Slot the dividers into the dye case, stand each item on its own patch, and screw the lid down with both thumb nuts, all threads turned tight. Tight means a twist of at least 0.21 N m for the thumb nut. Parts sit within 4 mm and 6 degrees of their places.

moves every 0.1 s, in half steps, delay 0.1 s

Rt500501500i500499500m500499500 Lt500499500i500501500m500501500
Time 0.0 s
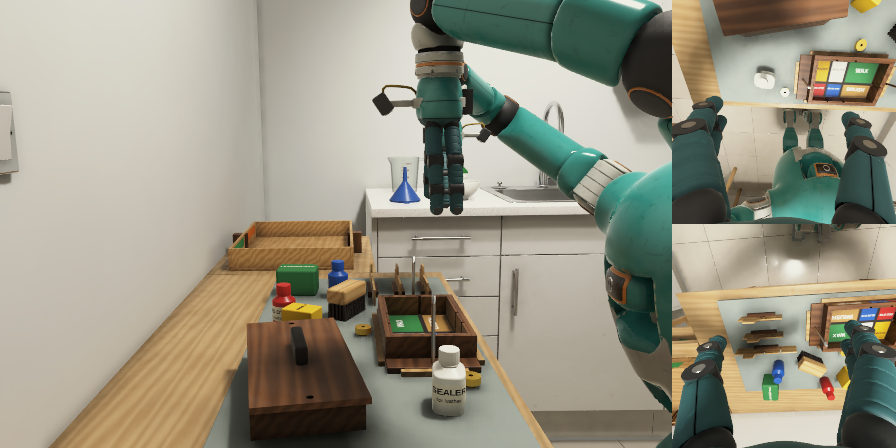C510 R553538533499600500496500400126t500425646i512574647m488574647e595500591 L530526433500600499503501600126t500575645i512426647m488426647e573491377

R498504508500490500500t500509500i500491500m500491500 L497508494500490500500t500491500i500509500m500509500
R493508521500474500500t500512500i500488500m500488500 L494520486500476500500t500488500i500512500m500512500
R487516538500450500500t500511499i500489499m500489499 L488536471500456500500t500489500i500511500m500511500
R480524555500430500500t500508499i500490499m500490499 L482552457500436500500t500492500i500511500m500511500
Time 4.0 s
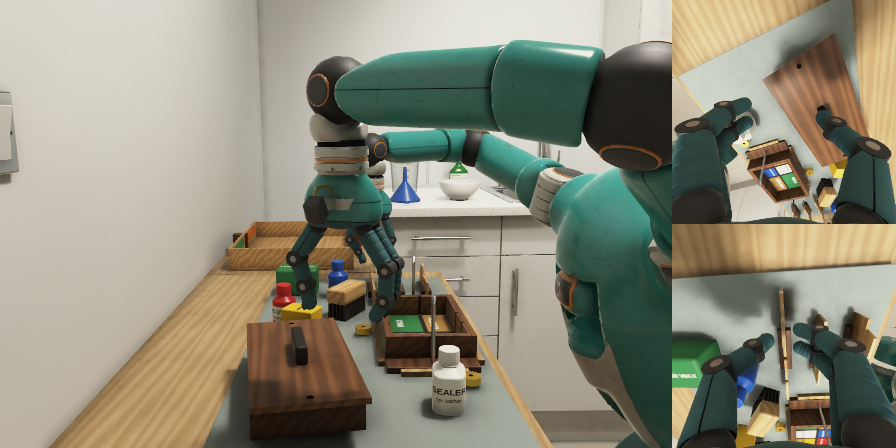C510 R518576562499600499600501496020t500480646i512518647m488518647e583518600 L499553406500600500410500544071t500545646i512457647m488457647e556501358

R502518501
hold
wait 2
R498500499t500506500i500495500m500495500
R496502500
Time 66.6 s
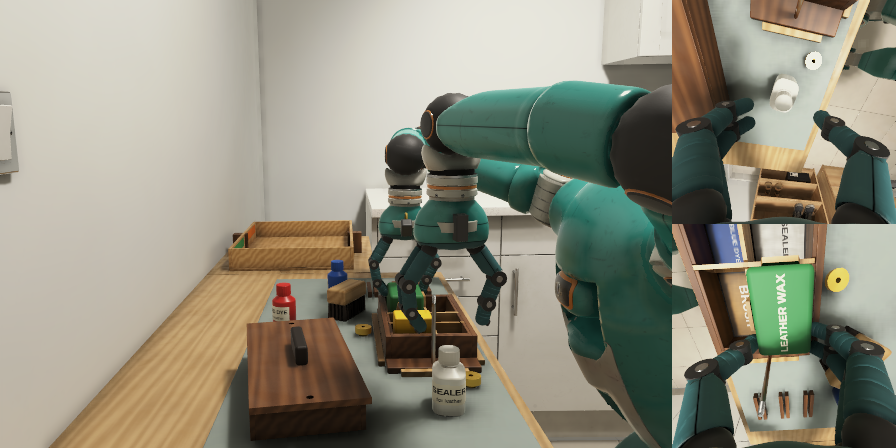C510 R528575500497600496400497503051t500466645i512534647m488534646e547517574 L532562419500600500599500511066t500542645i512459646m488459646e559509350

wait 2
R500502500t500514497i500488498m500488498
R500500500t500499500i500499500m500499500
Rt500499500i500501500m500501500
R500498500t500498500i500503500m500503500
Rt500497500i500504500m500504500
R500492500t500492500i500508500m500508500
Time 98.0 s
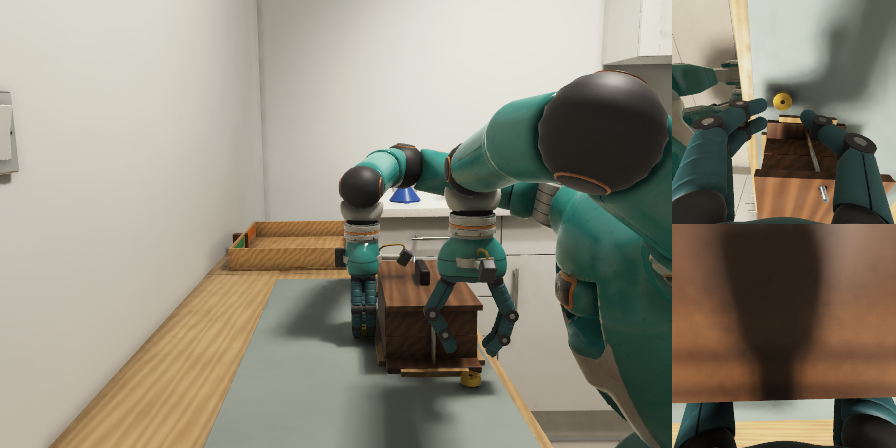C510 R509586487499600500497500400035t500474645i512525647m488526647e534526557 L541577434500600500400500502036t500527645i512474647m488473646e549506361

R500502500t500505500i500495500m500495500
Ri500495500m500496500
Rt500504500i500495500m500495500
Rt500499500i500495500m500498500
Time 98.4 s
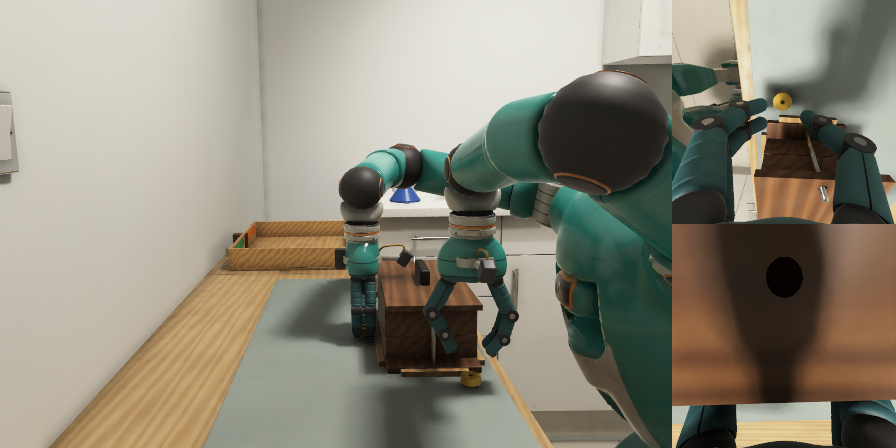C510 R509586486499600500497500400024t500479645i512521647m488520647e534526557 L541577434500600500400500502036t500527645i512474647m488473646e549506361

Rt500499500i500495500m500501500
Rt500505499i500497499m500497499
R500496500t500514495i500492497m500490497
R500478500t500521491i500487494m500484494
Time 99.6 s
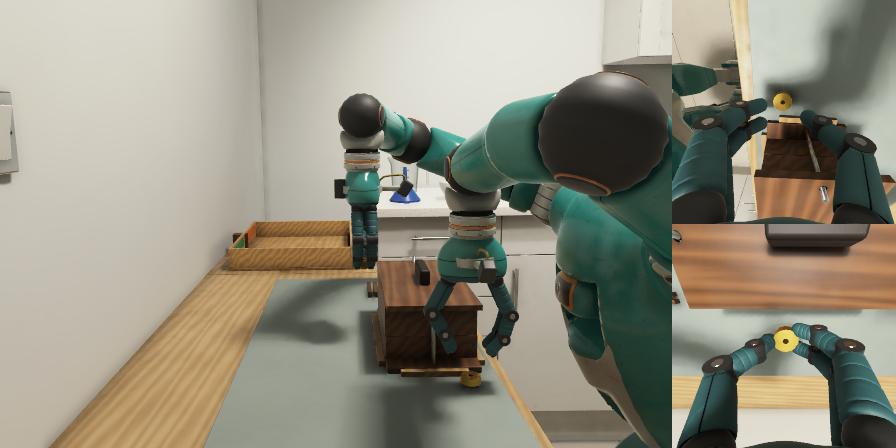C510 R510555488499600500508500400016t500483645i512517646m488516646e538512555 L542577434500600500400500502036t500527645i512474647m488473646e549506361

R535466536500402500500e518496534
R537482537501398498500e526490541
R537490537501398498500e524496540
R537496537500400500500e519510537
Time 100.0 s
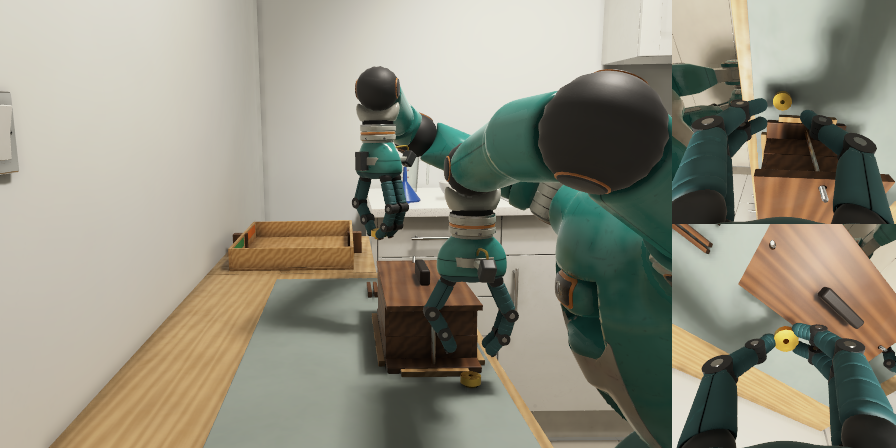C510 R517546495499600500570500429016t500483644i512517646m488516646e542509563 L541577434500600500400500502036t500527645i512474647m488473646e549506361

R537500537500400500500e520514540
R537504537500400500500e527502539
R538506536500398500500e529502540
R538508536500400500500e523514537
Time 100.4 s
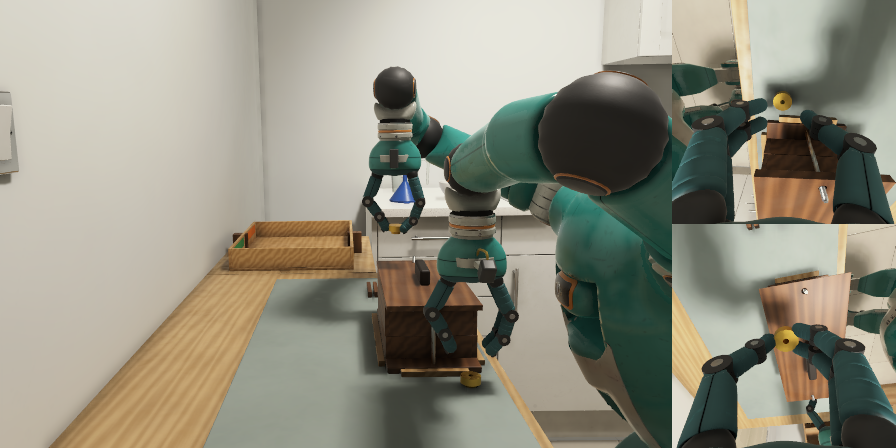C510 R525546503499600500600501495016t500483644i512517646m488516646e547511571 L541577434500600500400500502036t500527645i512474647m488473646e549506361

R534510534501404498500e519520533
R526508527501424498500
R519504519500448500500
R511502510500472500500t500516493i500486494m500486494
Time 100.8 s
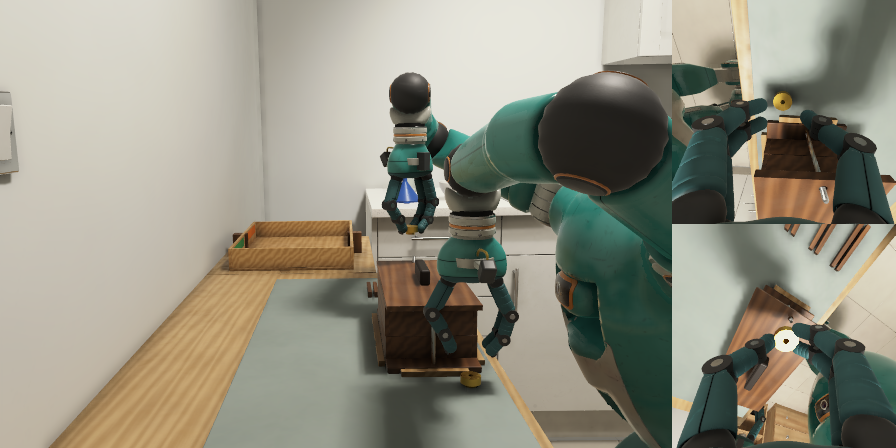C510 R533548510499600500581501558016t500483644i512517646m488516646e552514578 L542577434500600500400500502036t500527645i512474647m488473646e549506361

Rt500512496i500489496m500489496
hold
hold
R501520498502468501500t500513495 L499524502i500501500
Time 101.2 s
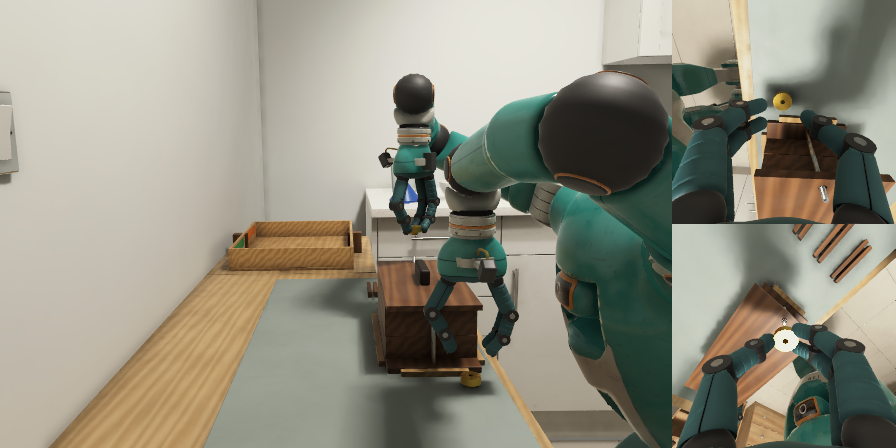C510 R534548512499600500574501568017t500482645i512517646m488516646e553515580 L542577434500600500400500502036t500527645i512474647m488473646e549506361

R502542496502440501500 L499548502t500494499i500506499m500505499
R499546497500452500500 L500554500t500498500i500504500m500503500
R498534499e502510505 L500544500501500503500t500494499i500505499m500505499
R501522498 L500524500t500485495i500512496m500512497
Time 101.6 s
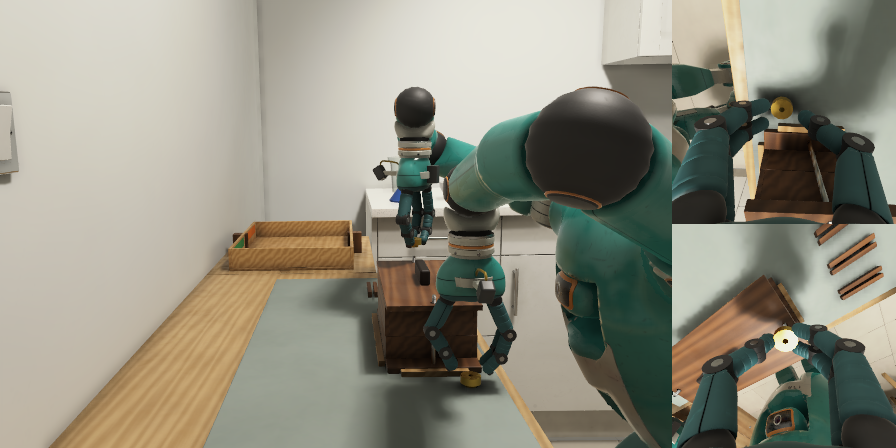C510 R534555511499600501551500586017t500482645i512516646m488516646e551519580 L541584434500600499400500502030t500524645i512477646m488476646e546509362

R503514499 L502508501t500498500i500502500m500501500
R502512501 Lt500494499i500506499m500505499
R499510502 L500500500t500506503i500495502m500496502
Lt500507503
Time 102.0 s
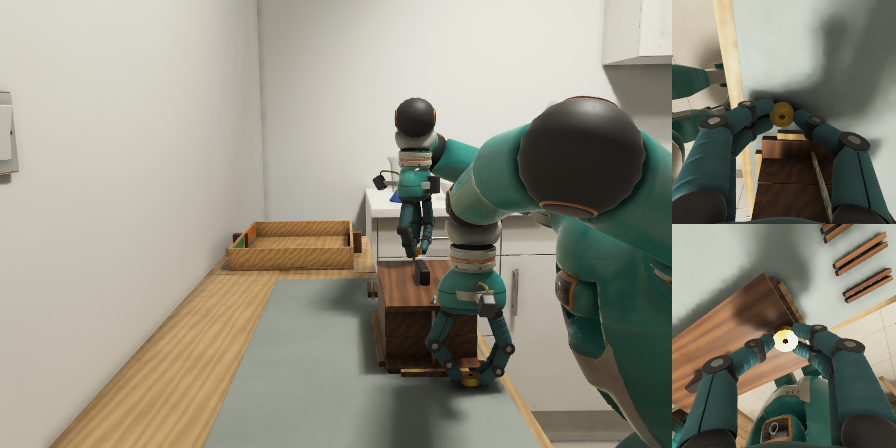C510 R534559511499600500550500586017t500482645i512516646m488516646e552520581 L541588434499600500400499502020t500519644i512482646m488481645e545510362

Li500494501m500496502
Lt500502500i500498500m500499500
Lt500499499
Lt500494499i500505500m500505500
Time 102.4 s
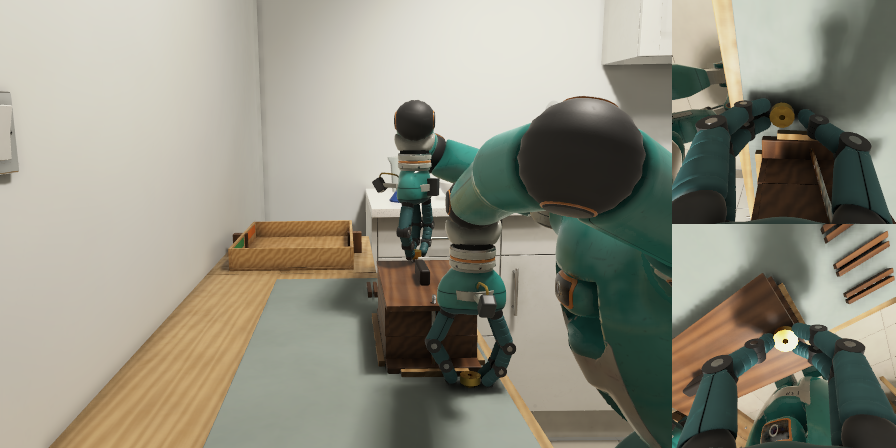C510 R534560511499600500551500586017t500482645i512516646m488516646e552520581 L541588434499600500400499502030t500524646i512477647m488478647e546511362

Lm500505500
L497502501t500495500i500505500m500505500
Lt500495500i500505500m500506500
Lt500501500i500505500m500501500
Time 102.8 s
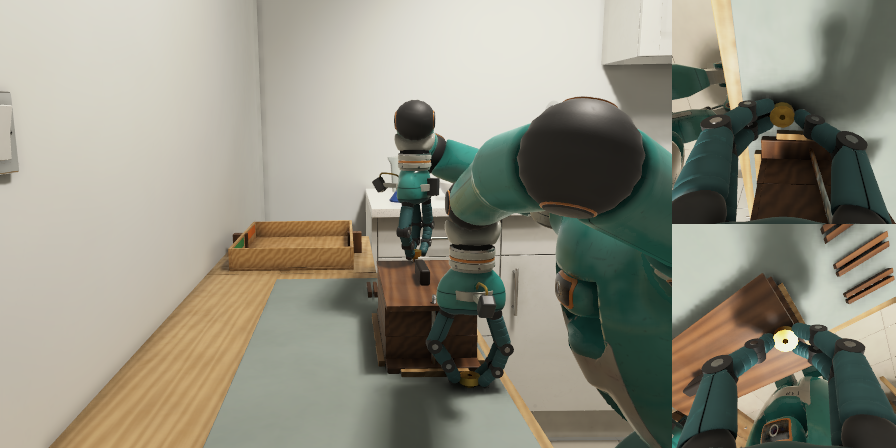C510 R534560511499600500551500586017t500482645i512516646m488516646e552520581 L541588434499600500400499502021t500519645i512481647m488481647e545511362

Lt500496499i500503499m500504499
L500498500t500487495i500508497m500509496
L502478501t500480491i500512494m500514494
L500452500t500485494i500510496m500511496
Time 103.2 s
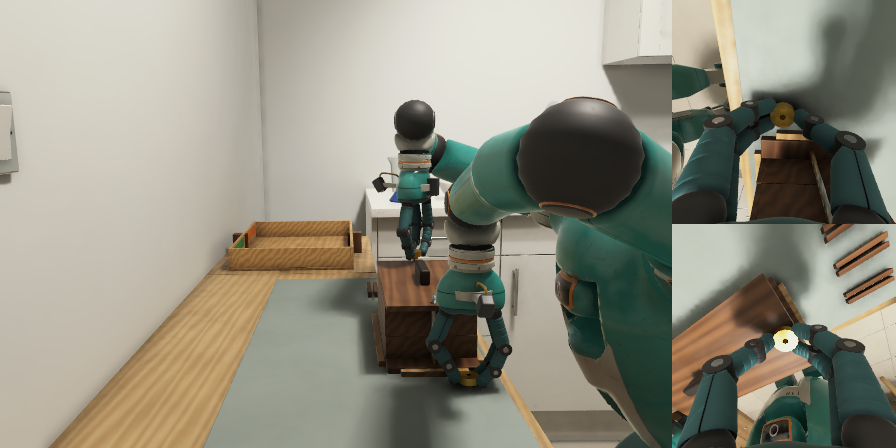C510 R534560511499600500551500586017t500482645i512517646m488516646e552520581 L541587434499600500400499502017t500518645i512483647m488483647e545511362

L500418500t500485494i500511496m500512496e526464493
L499394502500498500500t500484494i500512496m500513496e531454496
L494388511500480500500t500482493i500514495m500515495e526452507
L485396519499456497500t500481491i500515494m500517493e514454521
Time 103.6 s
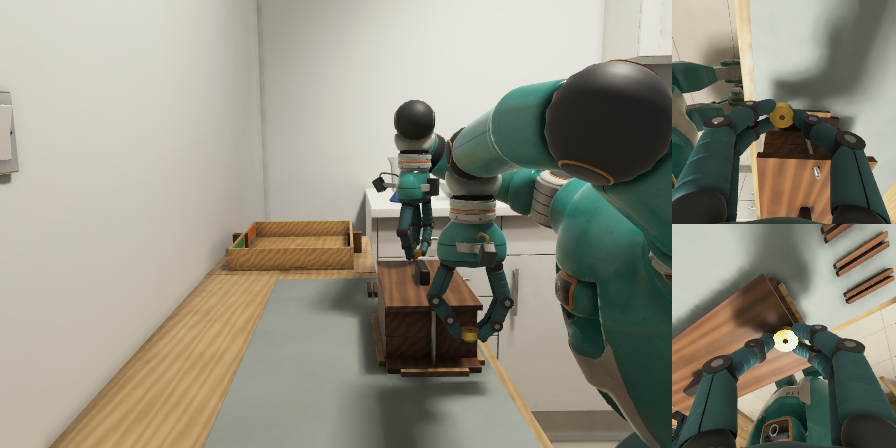C510 R534560511499600500551500586017t500482645i512517646m488516646e552520581 L541569435498600500400498500016t500517645i512483646m488483647e550504361

R500500500 L477424531499430497500t500480491i500516494e498464535
L471452539500412500500e480482542
L467468541500406500500
L468472540500408500500e477492540
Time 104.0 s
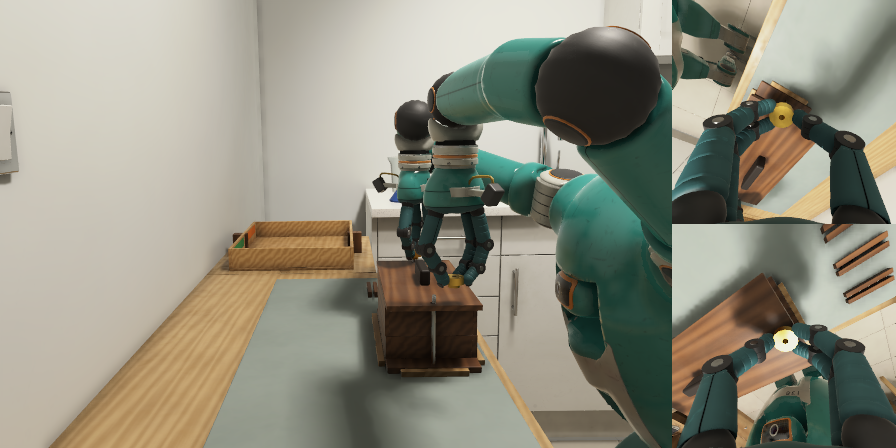C510 R534560511499600500551500586017t500482645i512516646m488516646e552521581 L536554442499600500414499448016t500517645i512484646m488483647e550497367

L477478531500428500500e482494534
L484486521500452500500
L493492510500474500500
hold
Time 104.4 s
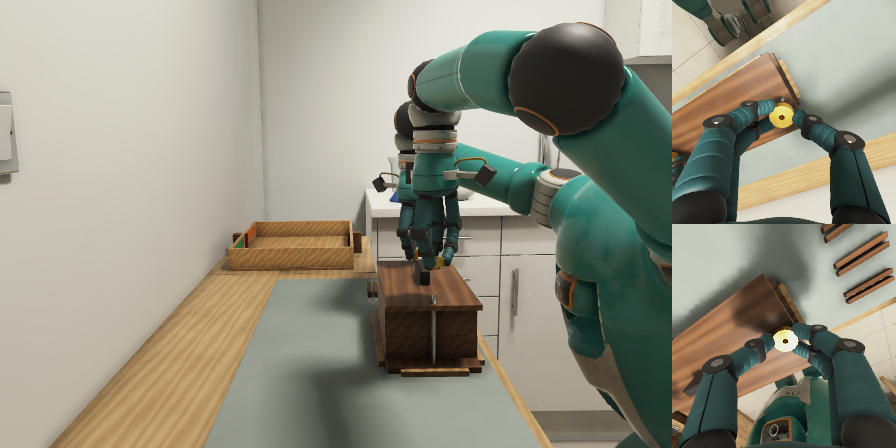C510 R534560511499600500551500586017t500482645i512516646m488516646e552520581 L531550447500600499447499415016t500517645i512484646m488483647e547495375

hold
hold
L500522500501468503500
L501542498501440503500
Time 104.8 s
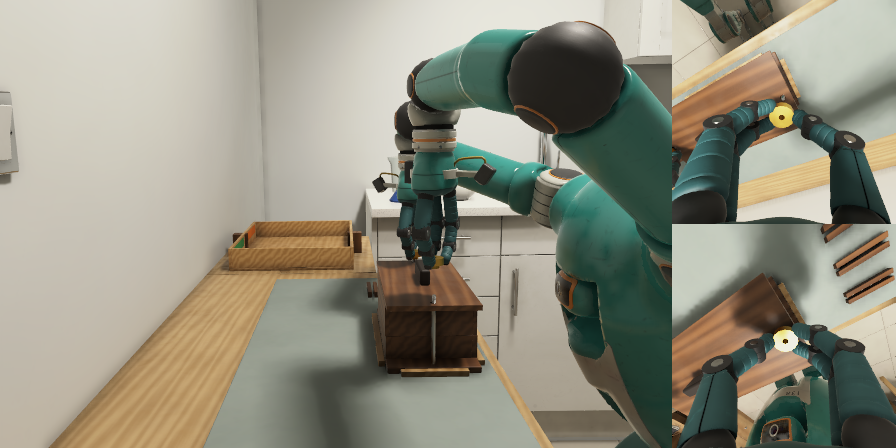C510 R534560511499600500551500586017t500482645i512516646m488516646e552520581 L531550447500600499449499414016t500517645i512484646m488483647e547494375

L501544498500454500500
L500536500500482500500
L500524500
L500514500
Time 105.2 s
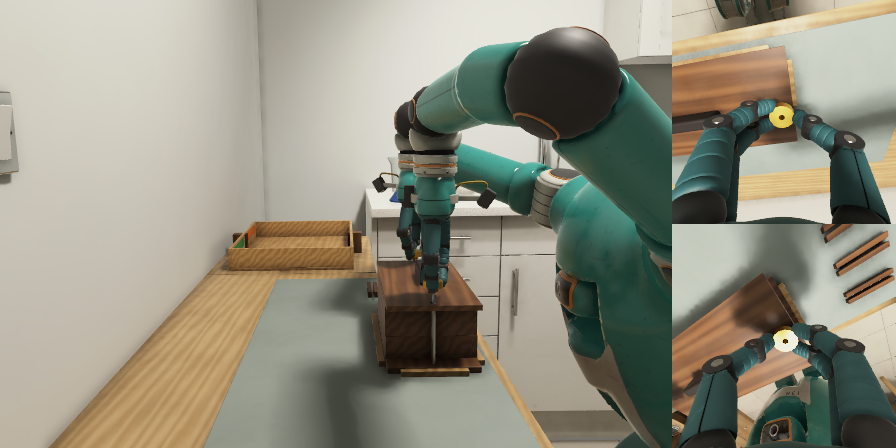C510 R534560511499600500551500586017t500482645i512516646m488516646e552520581 L531558447499600500476499403016t500517645i512484646m488483647e546495375

L500510500
L500510500
hold
hold
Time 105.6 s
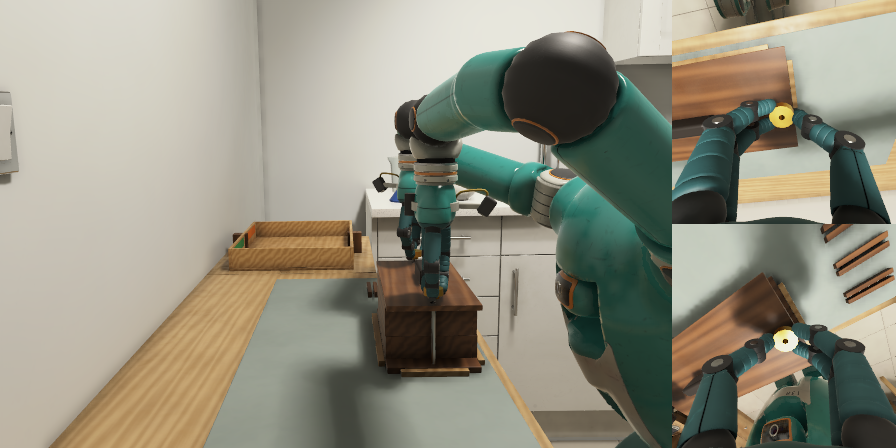C510 R534560511499600500551500586017t500482645i512517646m488516646e552520581 L531561447499600500476499403016t500517645i512484646m488483647e545496375

hold
R500502500500502500500t500512495i500491496m500490496 L500502500500502500500t500482493i500514495m500516494
R500504500500506500500t500511496i500492497m500491497 L500504500500506500500t500484493i500513495m500514494
R500506500500508500500t500510496i500493497m500492497 L500506500500508500500t500485494i500512496m500513495
